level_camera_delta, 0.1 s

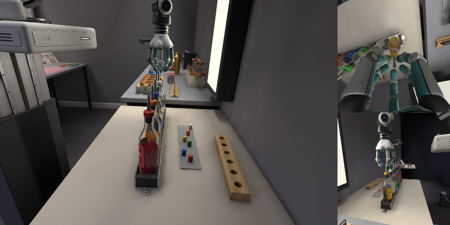R -31 139 848, 0 100 0, 96 0 29, 28, tips 0 -23 146, 22 -7 146, 13 18 147, -12 17 146, -20 -6 147. Base. Camera 401, 2 39 92, 100 -4 0

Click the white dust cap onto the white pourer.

R523475482500500500511t500495500i504499500m503504500r496505501l493498500 B500500500
